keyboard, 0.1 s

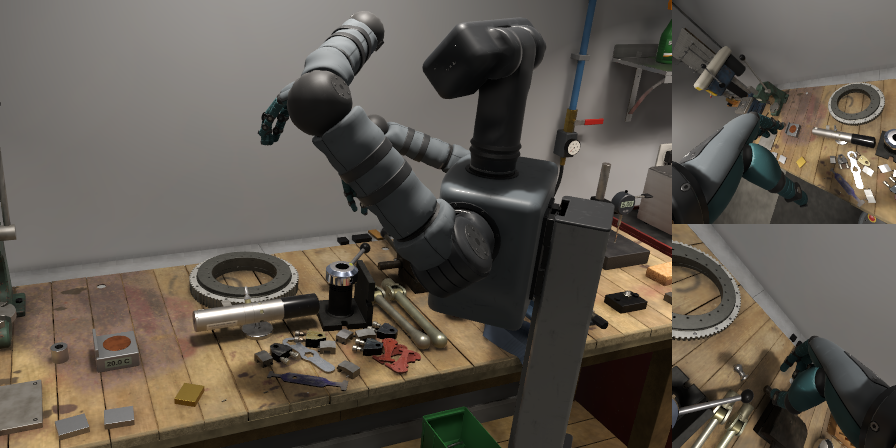R 86 616 1542, 22 97 -11, -45 20 87, 18, tips 15 23 124, 16 69 125, 6 43 74, -10 40 66, -21 39 60. L -39 344 1156, 0 100 0, 92 0 -39, 96, tips 15 12 123, 21 -106 124, 4 -106 125, -13 -107 122, -28 -104 102. Camera 1683, 2 39 92, 100 -5 0

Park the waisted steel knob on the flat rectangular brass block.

R> a7 f22 w1 e3 l1 x17
